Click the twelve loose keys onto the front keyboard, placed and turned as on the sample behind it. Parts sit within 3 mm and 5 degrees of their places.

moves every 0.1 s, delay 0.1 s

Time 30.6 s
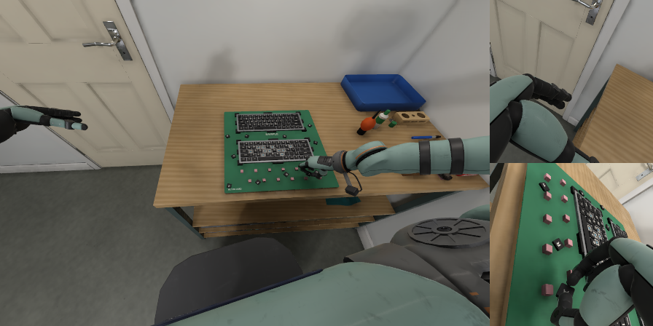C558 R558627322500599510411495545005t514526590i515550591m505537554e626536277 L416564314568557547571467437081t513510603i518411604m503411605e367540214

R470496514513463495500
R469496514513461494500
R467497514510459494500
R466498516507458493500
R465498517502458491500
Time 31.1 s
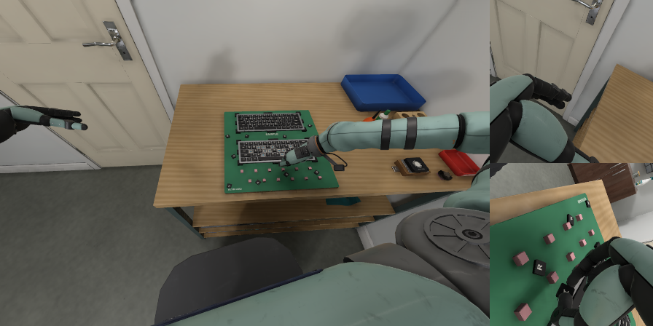C558 R540626331494595529404503472005t514526590i515550591m505537554e619544292 L416564314568557547571467437081t513510603i518411604m503411605e367540214

R465499517498458489500
R467500517494460489500
R469501516491462489500
R471502515491464490500
R474502514491467492500
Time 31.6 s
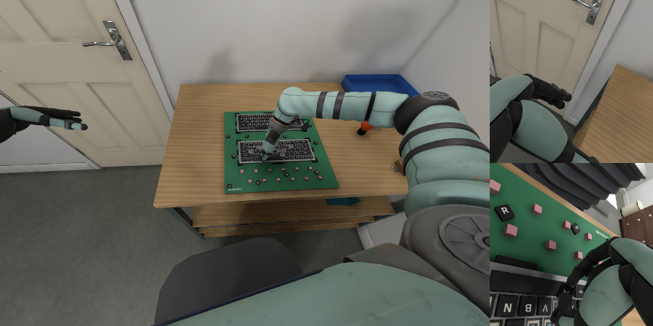C558 R522627340493599514454509412005t514526590i515550591m505537554e593556315 L416564314568557547571467437081t513510603i518411604m503411605e367540213

R478502511492472493500
R481502509494476495500
R487502507497482497500
R492501504499487498500
R497502502500493499500
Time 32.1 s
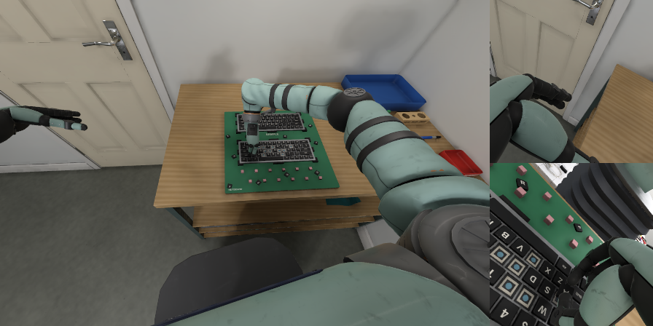C558 R511628345499600500499500400005t514526590i515550591m505537554e561560323 L416564314568557547571467437081t513510603i518411604m503411605e368540213

R501504500
R503505499
R502504499t501504499i500497499
Rt500502500i500499500
R501500499t500499500i500501500
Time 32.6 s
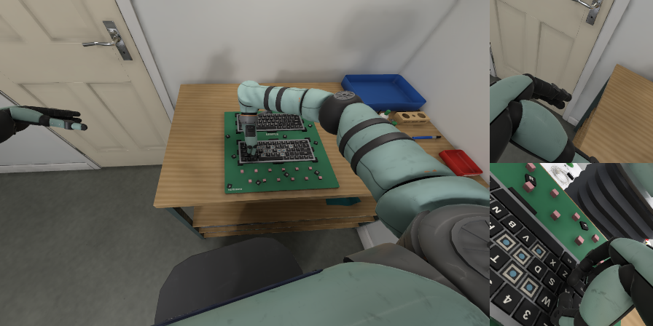C558 R510631346499600500503500400005t514526591i515550592m505537554e556562323 L416564314568557547571467437081t513510603i518411604m503411605e368540213

hold
Rt500497500i500502500
Rt500497500i500503500
Rt499494500i499507500
Ri499508500m500500504
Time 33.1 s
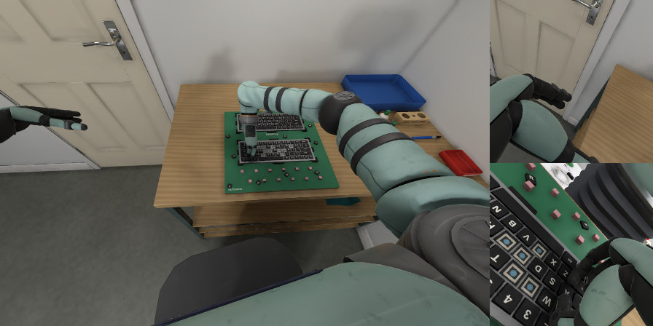C558 R510631346499600500503500400008t514524590i515551591m505537554e556562323 L416564314568557547570467437081t513510603i518411604m503411605e368540213

Rt499495500i498508500m500500505
Rt500497500i499506500m500499506
Rt500497500i498507500m500500504
R501496499t499493500i498512500m500500503
R501492499t499488503i498518501
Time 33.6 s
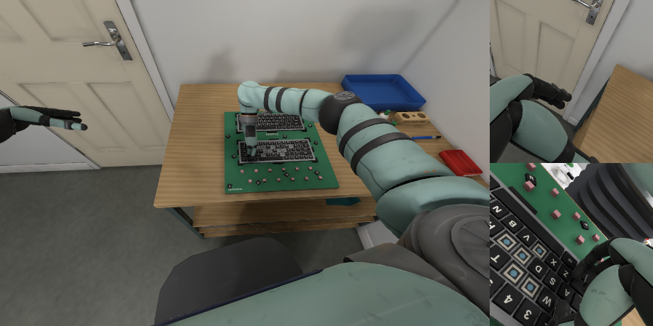C558 R510631346499600500503500400019t513518590i514562591m505536561e556562323 L416564314568557547570467437081t513510603i518411604m503411605e368540213

R501489503502500500500t499485509i499516508
R501488507504500500500t501485513i500508512
R500488511505500500500t500491509i501502510
R500488513506500500500i501500505
R500490512506500500500
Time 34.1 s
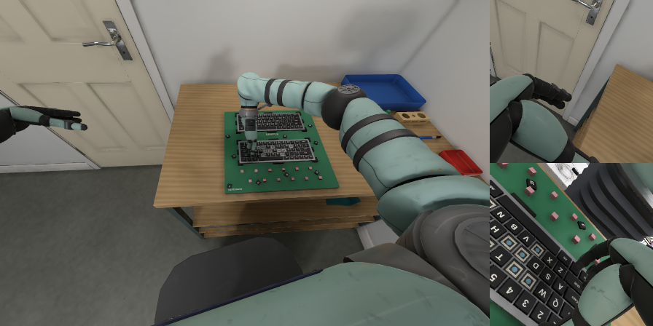C558 R510625350499600506503506400046t513499603i513579602m505536562e557559323 L416564314568557547571467437081t513510603i518411604m503411605e368540213

R500493510505500500500
R501496506503500500500
R501497502
R501498500
hold
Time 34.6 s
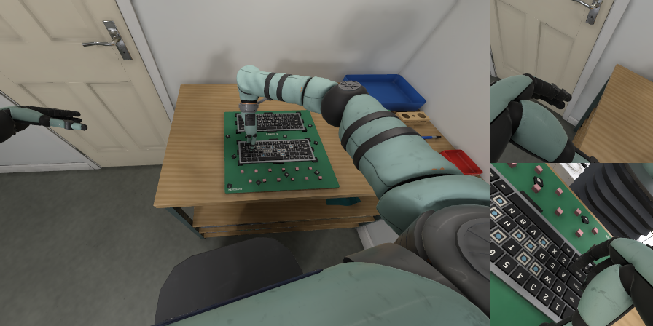C558 R510623354500599512503512401046t513499603i513580603m505536562e556557324 L416564314568557547570467437081t513510603i518411604m503411605e368540213

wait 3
R502499499
hold
hold
R501502504
R501505507
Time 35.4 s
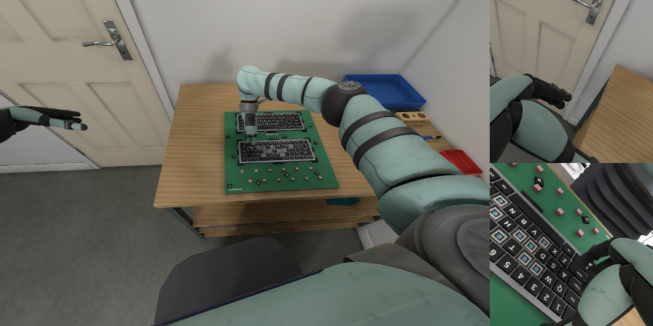C558 R510624355500599512503512401046t513499603i513580603m505536562e555558324 L416564314568557547571467437081t513510603i518411604m503411605e368540213

R500506504
R501506501
R501506499
R501507498
R502510499
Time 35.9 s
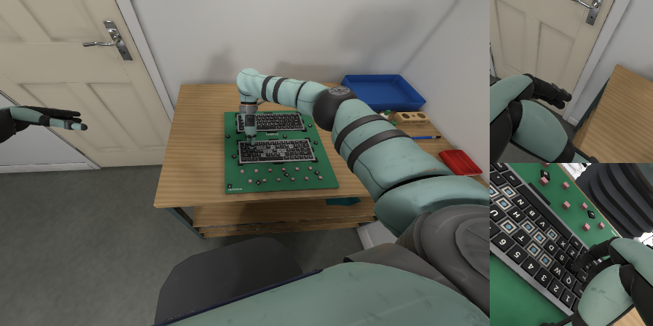C558 R510627357500599511503511401046t513499603i513580603m505536562e552560323 L416564314568557547571467437081t513510603i518411604m503411605e368540214

R502512500i499501501
hold
hold
R501512501503500500500
Ri500503501
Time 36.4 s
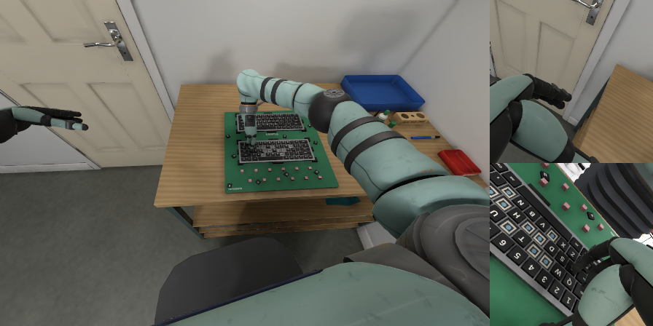C558 R510627357499600509503509400046t513499603i512578603m505536562e550561324 L416564315568557547570467437081t513510603i518411604m503411605e368541215

R501510500t500501498i500499498
R501501500t500506493i500492490
R503491500504501500500t500511488i500489489
R513485501506502503500t500511490i501489491
R526486499509504505500t500510493i501490496
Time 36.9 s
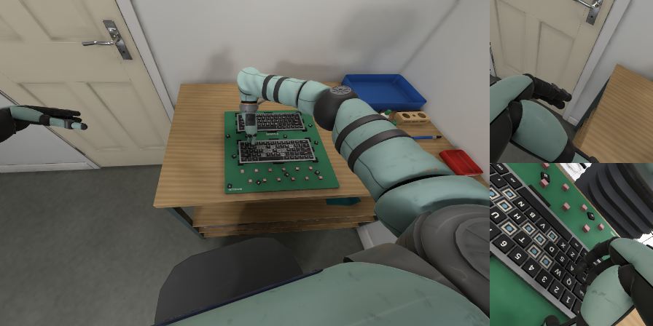C558 R511625356499599512502512401033t513507595i513569593m505536562e553560323 L416564314568557546570467437081t513510603i518411604m503411605e368540213

R536490497510506506500t501509497i501491499
R543494498511507506500t501506499i501495500
R547497500510507505500i501495500
R550498501509508503500
R551500501505509500500
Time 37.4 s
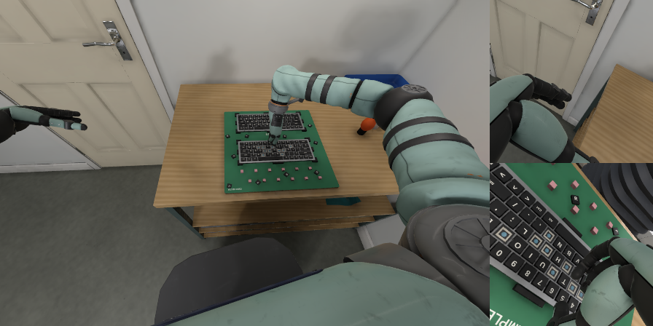C558 R532622358492595532488531406018t514517590i514559591m505536562e583555319 L416564314568557547570467437081t513510603i518411604m503411605e367540213

R552502501500509499500t500502500i500499500
R552504502494509498500t500503500
R550506502489509498500t500503500
R547508503485509499500t500500499i500498500
R543509504483508500500t500502499i500496499m500500498
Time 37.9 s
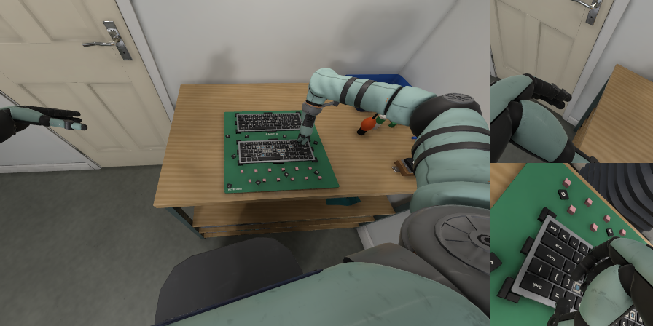C558 R561624359500597524472523407014t514520590i514557591m505536562e598554312 L416564314568557547571467437081t513510603i518411604m503411605e367540214

R536510503483506500500t501500500i500499500m500500501
R528509502486504501500t501501501i500501501m500500501
R515505501492502500500t500500501
Ri500502500
R499498498500500499500
